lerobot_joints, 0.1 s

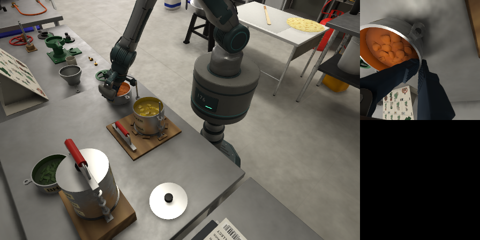R joints 23 37 114 -53 18 89, 531 -278 49, 19 -34 -92, 88 47 0, 3. Torso joints 219. Camera 922 469 707, -54 -45 -71, -67 74 5
{"j1.pos": 23.0, "j2.pos": 36.7, "j3.pos": 114.2, "j4.pos": -53.5, "j5.pos": 17.5, "j6.pos": 88.8, "grip.pos": 4, "t1.pos": 219.0}

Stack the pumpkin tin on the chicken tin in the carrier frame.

{"j1.pos": 22.9, "j2.pos": 34.6, "j3.pos": 114.1, "j4.pos": -48.6, "j5.pos": 19.1, "j6.pos": 83.7, "grip.pos": 0, "t1.pos": 219.0}
